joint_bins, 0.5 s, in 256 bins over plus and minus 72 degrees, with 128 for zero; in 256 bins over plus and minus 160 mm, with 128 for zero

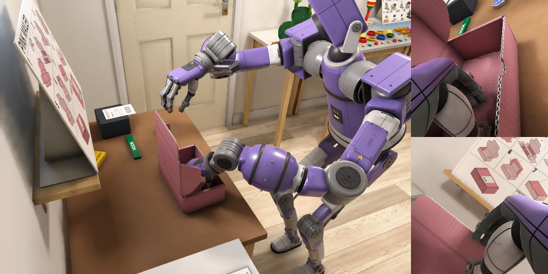R joints 105 27 -49 104 35 -85 43, 635 -55 1068, 37 8 -93, 90 19 38, 29, tips 15 25 124, 24 69 126, 6 69 126, -10 41 66. L joints 94 29 -64 82 74 -60 -16, 598 30 817, 1 -1 -100, -51 86 -1, 28, tips 15 -28 123, 23 -71 125, 6 -71 125, -10 -41 64. Torso joints 348. Base. Camera 892 691 1538, -35 -73 -59, -91 41 2

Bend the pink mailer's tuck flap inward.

132 120 124 115 119 126 132 78 128 128 128 128 128 128 128 128 128 128 128 128 128 128 128 128 128 128 128 92 128 128 128 128 128 128 128 128 128 128 128 129 128 128 128 128
